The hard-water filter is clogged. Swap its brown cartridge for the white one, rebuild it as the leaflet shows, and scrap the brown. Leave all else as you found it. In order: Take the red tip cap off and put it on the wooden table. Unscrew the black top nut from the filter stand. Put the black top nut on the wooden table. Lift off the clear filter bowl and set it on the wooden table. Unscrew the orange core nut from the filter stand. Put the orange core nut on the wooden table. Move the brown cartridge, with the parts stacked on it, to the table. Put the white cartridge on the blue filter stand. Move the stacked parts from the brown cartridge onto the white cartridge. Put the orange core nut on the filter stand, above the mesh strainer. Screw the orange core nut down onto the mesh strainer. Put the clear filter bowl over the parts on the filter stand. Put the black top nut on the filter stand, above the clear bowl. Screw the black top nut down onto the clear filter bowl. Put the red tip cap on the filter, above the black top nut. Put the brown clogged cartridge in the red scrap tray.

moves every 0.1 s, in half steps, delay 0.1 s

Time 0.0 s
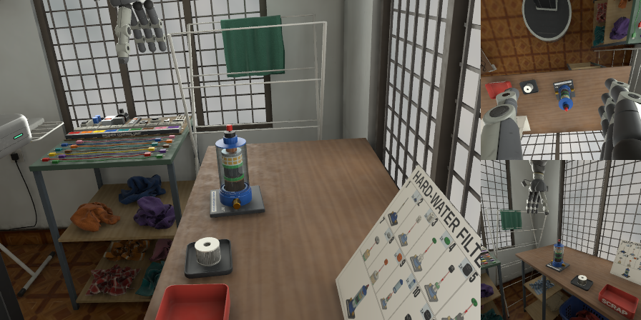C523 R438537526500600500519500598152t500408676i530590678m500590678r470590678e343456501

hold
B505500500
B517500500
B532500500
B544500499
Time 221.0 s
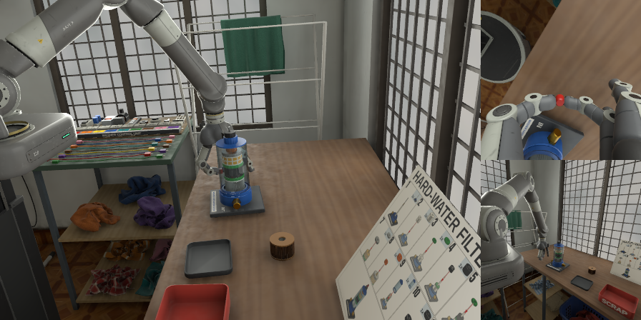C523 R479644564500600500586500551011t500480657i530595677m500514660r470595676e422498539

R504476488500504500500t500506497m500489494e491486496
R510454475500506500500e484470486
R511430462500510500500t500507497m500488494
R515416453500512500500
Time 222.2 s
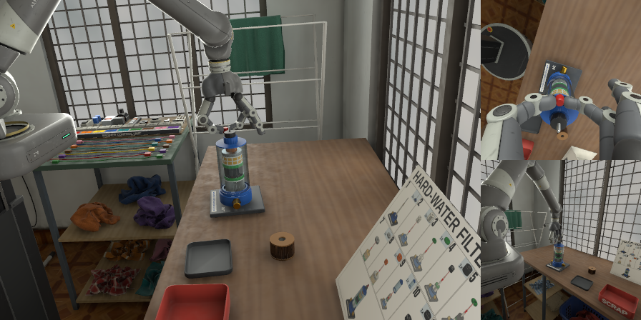C523 R490596533500600500596499527010t500480657i530595676m500514659r470595677e408473519

R517452456498508501500
R512470471498506501500
R508490486
R501504494
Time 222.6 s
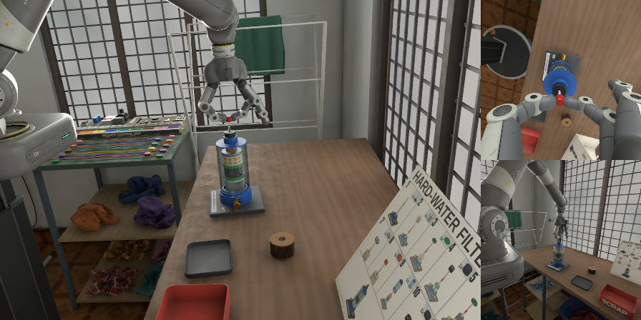C523 R492589526500600500598500522010t500480657i530595676m500514659r470595677e407471516

R499510498
R498508501
hold
hold
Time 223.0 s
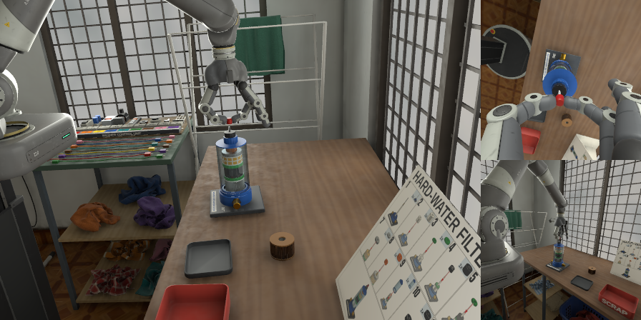C523 R492590526500600500598500522010t500480657i530595676m500514659r470595677e407472516

hold
R500506500
R497512499
R497516499
R500514500
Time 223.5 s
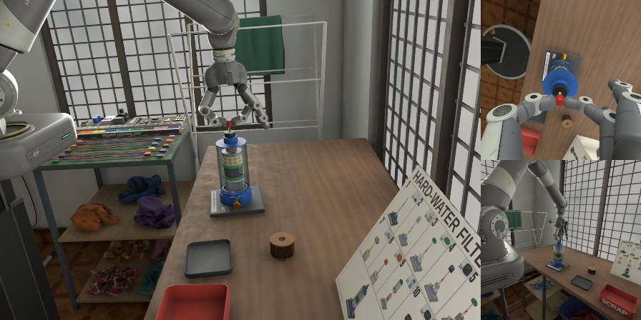C523 R492593526500600500598500522010t500480657i530595676m500514659r470595677e408472516

R500508500
hold
hold
R500506500t500508496i500501499m500486492r500501499
R500512500t500514493i500503498m500478486r500503498
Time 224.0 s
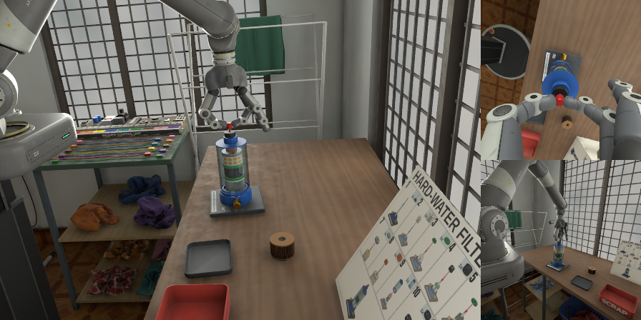C523 R492594526500600500598500522010t500480657i530595676m500514659r470595677e409473516

R500514500t500517490i500502499m500473482r500502499
R500514500i500500501
Rr500499501e503504508
R500510500500500500500t500516492i500498501r500498501
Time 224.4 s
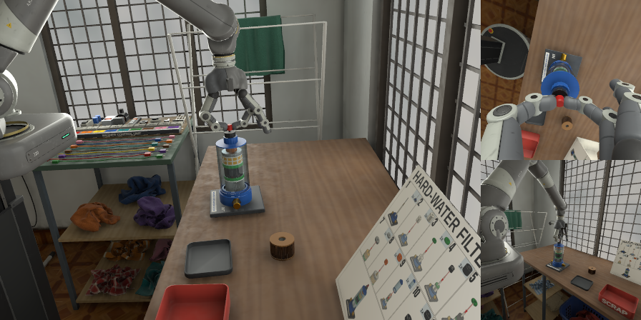C523 R492596526500600500598500522009t500482656i530597675m500513658r470597675e409474517

R500504500
R500500500
R500496500
R500492500
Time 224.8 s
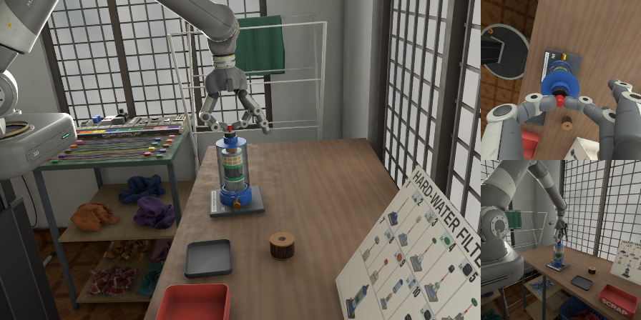C523 R492596526500600500598500522009t500481656i530595676m500513659r470595676e409473517

R500492500
hold
hold
Rt500509496m500485492
Rt500500499m500499500
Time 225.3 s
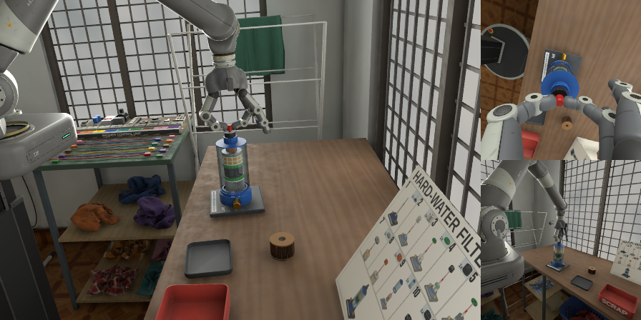C523 R492595526500600500598500522009t500481658i530595676m500513660r470595676e409473517

Rt500499500m500501500
R500496500t500498499m500502499
R500484500t500497499m500503499
R500470500t500493499i500508496m500509499r500508496
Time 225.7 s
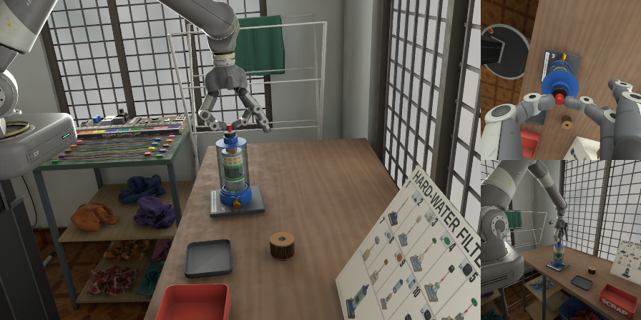C523 R492593526500600500598500522015t500478658i530595676m500516660r470595676e408472517

R498470501t500492500i500517491m500511500r500517491
R497480499t500495500i500517490r500517490
R500490500i500516489r500516489
Ri500514490r500514490
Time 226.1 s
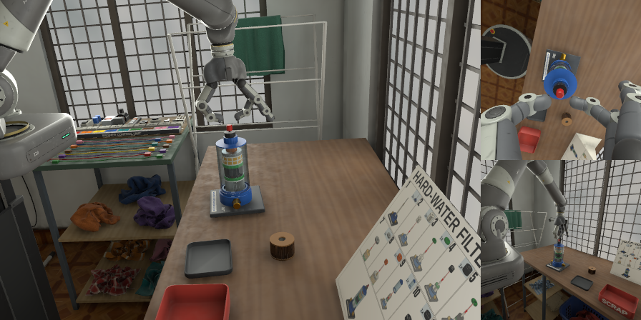C523 R492588526500600500598500522032t500471657i530613666m500526660r470613666e406471516

Ri500510492r500510492
Rt500500501i500506495r500506495
Rm500501501
Rt500493508i500497503m500507507r500497503
Rt500475518i500486511m500527518r500486511
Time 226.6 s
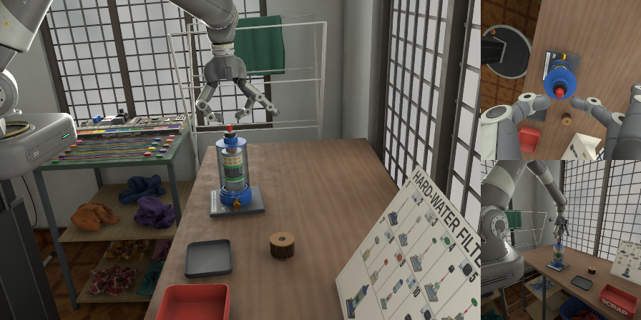C523 R492588526500600500598500522034t500471658i530624658m500527661r470624658e406471516

Rt500452519i500474517m500548518r500474517
Rt500451511i500474515m500552509r500474515
Rt500464502i500481510r500481510
Rt500481497m500516497
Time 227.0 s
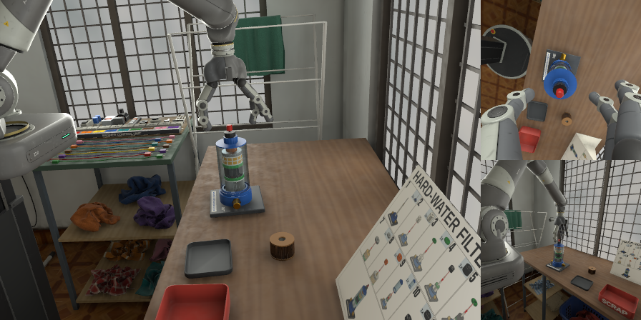C523 R492588526500600500598500522136t500422679i530597675m500581680r470597675e406471516

Rt500490497
hold
R501500494500502500500t500502499i500495500m500496500r500495500
R510508475500512500500t500511500i500487500m500487501r500487500
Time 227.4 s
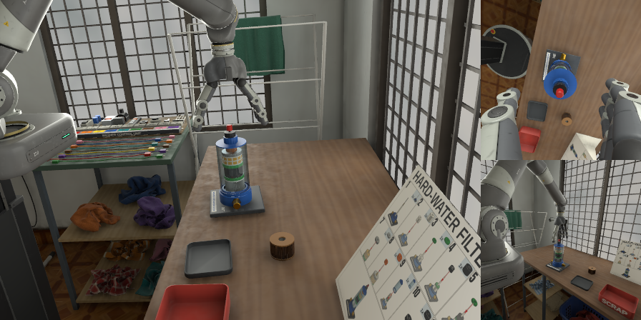C523 R492588526500600500598500522152t500408676i530591678m500590678r470591678e406471516

R521520451500524500500t500511500m500488500
R532532427500536500500t500510499i500490499m500489499r500490499
R539542412502546499500t500507499i500490499m500490499r500490499
R540546406502550499500t500506500i500489500m500489500r500489500
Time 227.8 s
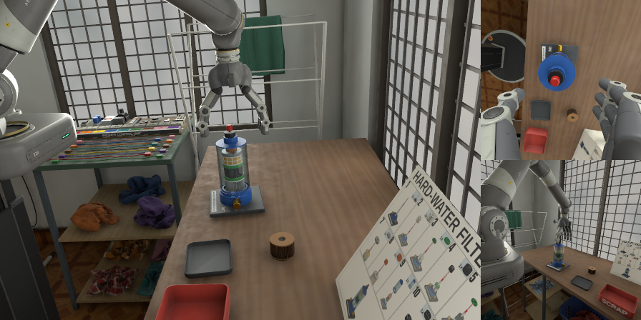C523 R497594514500600500600500500129t500422676i530575678m500574678r470575678e413476514

R539550404500550500500t500506500i500488500m500488500r500488500
R539554409499550498500t500507500i500488500m500487500r500488500
R539558409499552498500t500508500i500488500m500488500r500489500
R537560413501550497500t500509500i500488500m500488500r500488500e553554483
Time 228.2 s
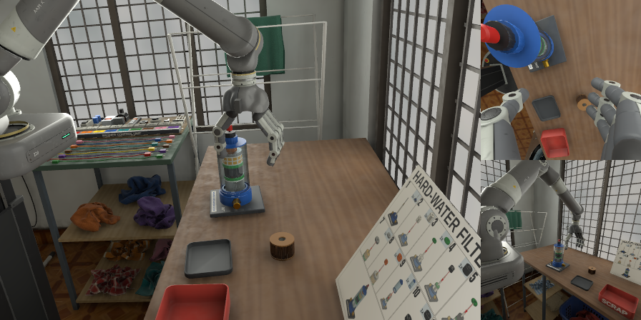C523 R506605493499600500592501461107t500429676i530560678m500559678r470560678e426486509

R537564413501550497500t500509500i500490500m500495500r500489500
R536566415499550498500t500510500i500495500m500495500r500495500
R534568419499550498500t500511499i500496500m500497500r500496500
R532568423499548498500t500511499i500498500m500497500r500498500
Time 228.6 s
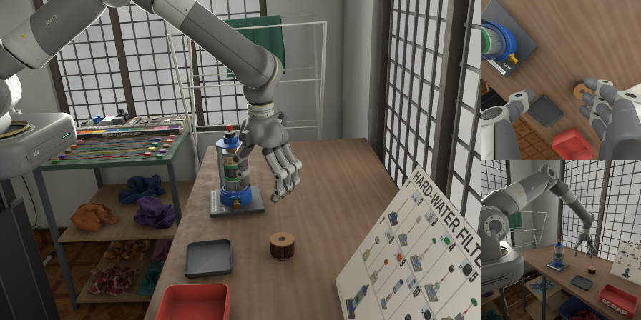C523 R514620473499600500570501429088t500439676i530550678m500550678r470550678e438501503

R530564431501542497500t500501500i500498500m500498500r500498500
R522548448501532497500t500510500i500493500m500492500r500493500
R515530467499522498500t500502500i500499500m500499500r500499500
R508514486498510497500t500512499i500495499m500496499r500495499
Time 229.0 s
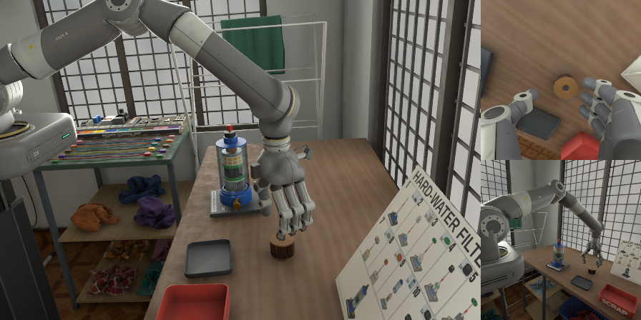C523 R519632460499600501547501411074t500448676i530545678m500545678r470545678e444514497

Rt500501500i500503500m500503500r500503500
hold
hold
R500518500
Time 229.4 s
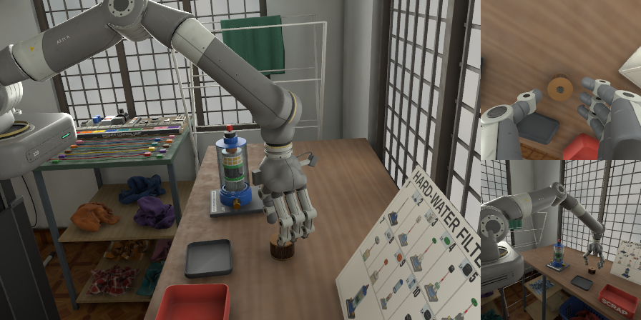C523 R520634459500600500544500410073t500451676i530547678m500547678r470547678e444514497

R499536498
R497540499
R500534500
R500526500
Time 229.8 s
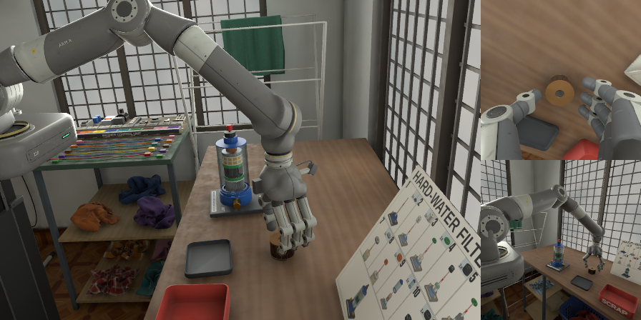C523 R520641459500600500544500410074t500450676i530548678m500547678r470548678e446518496

R498518501
R500508500
hold
hold
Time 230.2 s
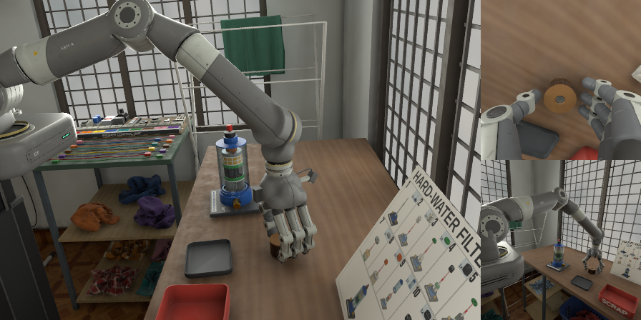C523 R520644459500600500544500410074t500450676i530548678m500547678r470548678e446520496

Rt500504500i500496500m500496500r500496500
Rt500505500i500495500m500495500r500495500
Rt500505500i500495500m500495500r500495500
Rt500505500i500495500m500495500r500495500
Rt500505500i500495500m500495500r500495500
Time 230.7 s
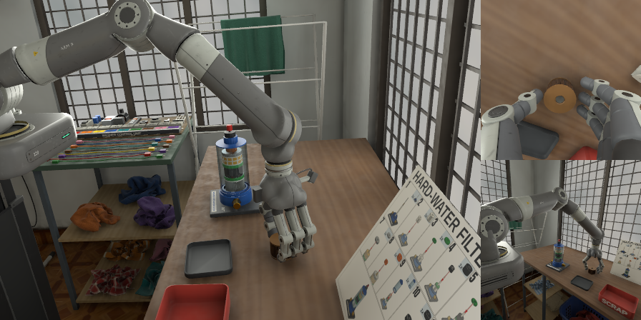C523 R520644459500600500544500410065t500455676i530543678m500543678r470543678e446520496

Rt500505500i500495500m500495500r500495500
Rt500505500i500495500m500495500r500495500
Rt500505500i500495500m500495500r500495500
Rt500505500i500495500m500495500r500495500
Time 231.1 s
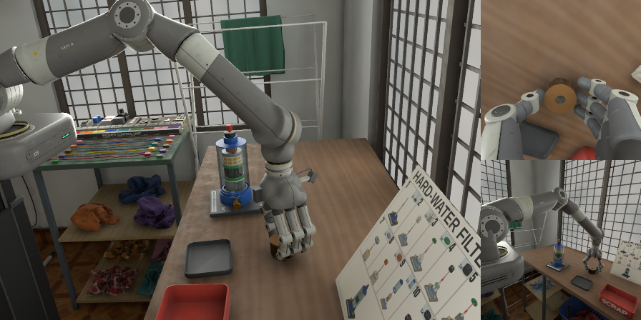C523 R520644459500600500544500410055t500460676i530537678m500537678r470537678e446520496

Rt500499500i500494500m500500499r500494500
Rt500499500i500494500r500494500
Ri500495500r500494500
Ri500495500m500500501r500494500
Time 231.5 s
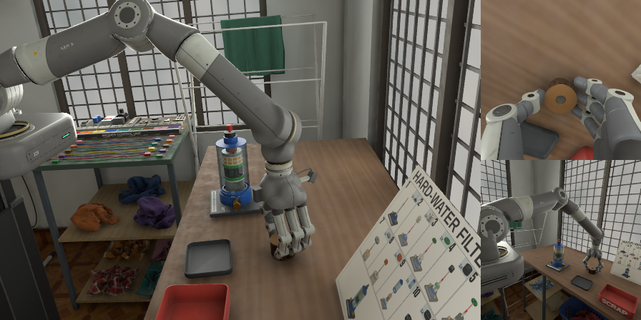C523 R520644459500600500544500410055t500460676i530530678m500538678r470530678e446520496

Ri500495500m500501501r500494500
Ri500495500r500494500
Ri500494500r500494500
R500494500i500495500r500499500
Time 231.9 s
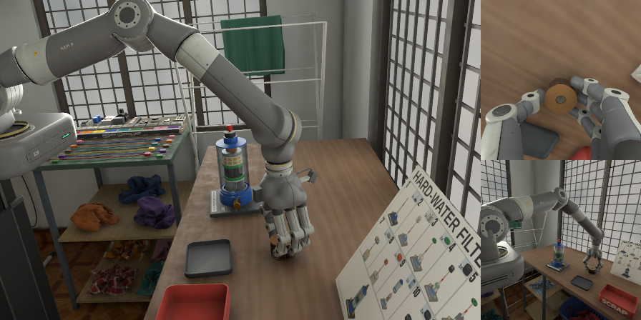C523 R520644459500600500544500410056t500459676i530525678m500539678r470524678e446520496

R500486500i500494500
R500474500t500501500i500499500m500499500r500498500
R498466501t500505499i500498499m500497499r500496499
R498466501t500509498i500497498m500495499r500494498
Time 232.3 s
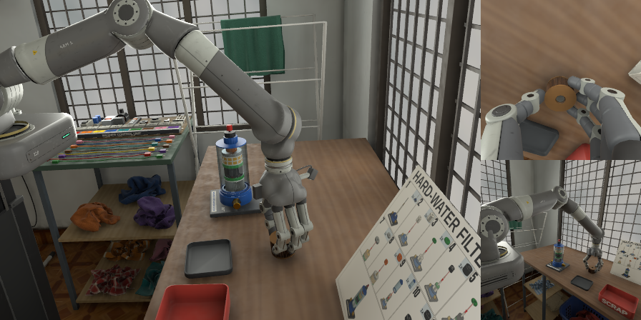C523 R520640459500600500544500410056t500459676i530521679m500538678r470522679e445516497

R500472500t500512497i500495498m500495499
hold
R500496500t500510498m500495499r500495498
Ri500495498
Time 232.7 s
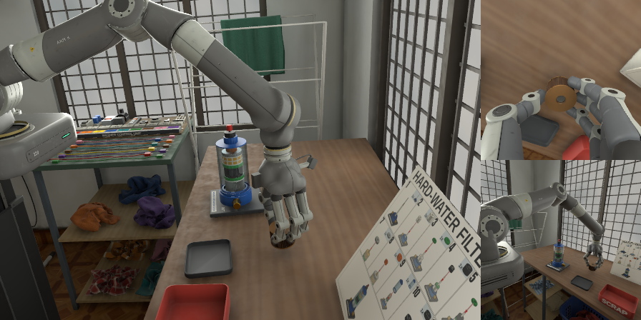C523 R520635459500600500544500410052t500462675i530521678m500537678r470521678e444514497

hold
R497500495500502500500r500495499
R482498476500506500500
R463494453500512500500
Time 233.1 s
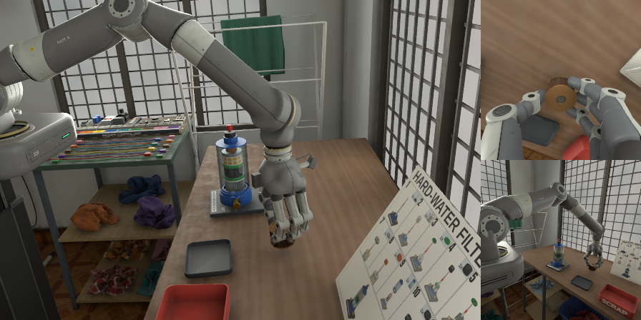C523 R519635458500600500543500410052t500462675i530521678m500536678r470521678e444513496

R443490429500516500500
R432490415501520502500e488472470
R429488407501522502500
R429490410500522500500
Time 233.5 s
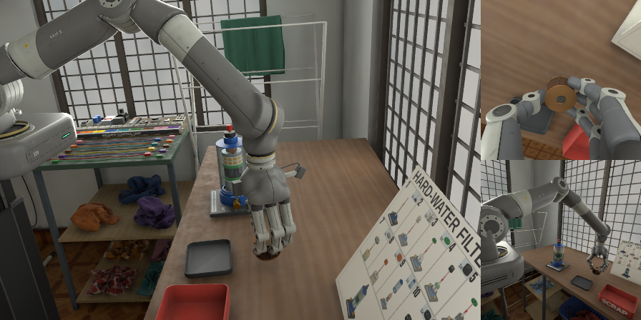C523 R506633441500600500531500405052t500462675i530521678m500536678r470521678e441507489

R428488408500522500500
R427488407501522502500
R428490406500524500500
R428490408500524500500
